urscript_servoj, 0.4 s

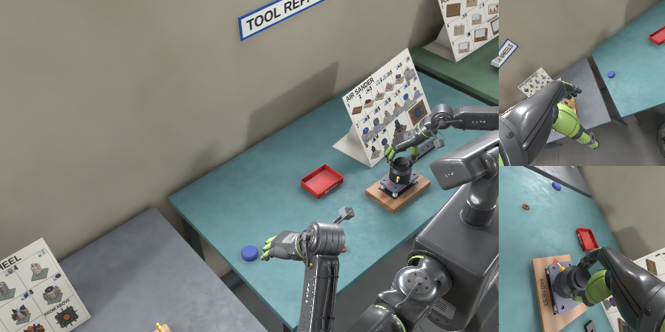R joints 108 92 -115 119 -86 48 167, 392 -345 998, 1 0 -100, 79 61 0, 45, tips 15 16 124, 24 76 125, 6 77 125, -10 43 56, -22 42 51. L joints 96 88 -39 130 102 -106 44, 290 340 1249, 0 0 -100, -100 0 0, 96, tips 15 12 123, 21 -106 124, 4 -106 125, -13 -107 122, -28 -104 102. Torso joints 470. Base. Camera -199 862 2266, 55 -47 -69, -72 -69 -10
servoj([1.8846, 1.6070, -1.9996, 2.0818, -1.5024, 0.8374, 2.9109]) # right
rq_move(135) # right
set_thumb([0.015, 0.016, 0.124]) # right
set_index([0.024, 0.076, 0.125]) # right
set_middle([0.006, 0.077, 0.125]) # right
set_ring([-0.010, 0.043, 0.056]) # right
set_little([-0.022, 0.042, 0.051]) # right
servoj([1.6789, 1.5288, -0.6829, 2.2719, 1.7876, -1.8513, 0.7643]) # left
rq_move(0) # left
set_thumb([0.015, 0.012, 0.123]) # left
set_index([0.021, -0.106, 0.124]) # left
set_middle([0.004, -0.106, 0.125]) # left
set_ring([-0.013, -0.107, 0.122]) # left
set_little([-0.028, -0.104, 0.102]) # left
set_torso([0.470])
set_base([0.000, 0.000, 0.0000])

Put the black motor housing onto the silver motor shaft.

servoj([1.8831, 1.6040, -1.9990, 2.0857, -1.5143, 0.8419, 2.9203]) # right
rq_move(129) # right
set_thumb([0.016, 0.014, 0.124]) # right
set_index([0.023, 0.078, 0.125]) # right
set_middle([0.006, 0.079, 0.125]) # right
set_base([0.000, 0.000, -0.0001])
